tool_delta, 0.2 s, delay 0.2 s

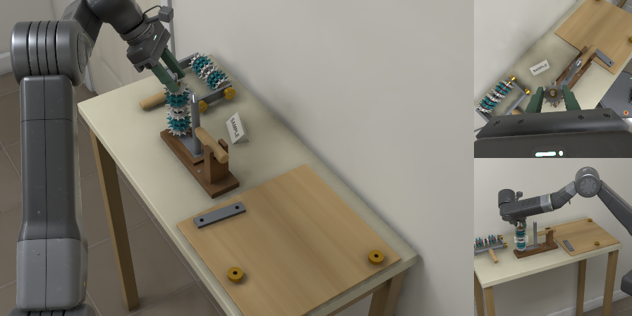R -133 925 1194, 53 84 -12, -22 0 -98, 38. Camera 1102, 0 70 72, 100 0 0

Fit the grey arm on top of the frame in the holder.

R514518462501499497500
